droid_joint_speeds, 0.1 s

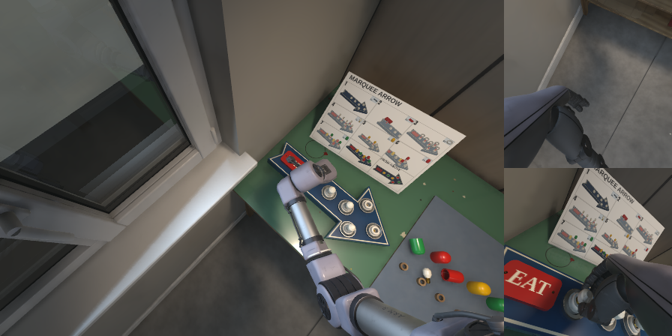R joints 2 -6 78 -43 -72 81, 437 -322 889, 0 1 -100, 32 -95 -1, 17, tips 14 30 124, 22 64 126, 5 61 125, -12 42 56, -28 39 51. L joints -34 0 51 6 -32 0, -169 256 660, -79 -9 -61, -61 -3 79, 96, tips 15 12 123, 26 -105 124, 5 -106 125, -16 -106 122, -40 -102 103. Torso joints 646. Base. Camera 214 -15 1733, 35 -10 -93, -27 -96 0

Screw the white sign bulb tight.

[0.67, 0.01, -0.81, 0.28, -1.13, 1.77, 0.98, -0.013, -0.065, 0.021, 0.005, 0.040, 0.013, 0.000, 0.026, 0.013, -0.001, 0.010, 0.001, -0.003, 0.013, -0.008, 0.00, 0.00, 0.00, 0.00, 0.00, 0.00, 0.00, 0.000, 0.000, 0.000, 0.000, 0.000, 0.000, 0.000, 0.000, 0.000, 0.000, 0.000, 0.000, 0.000, 0.000, 0.000, 0.000, 0.000, 0.000, 0.00]
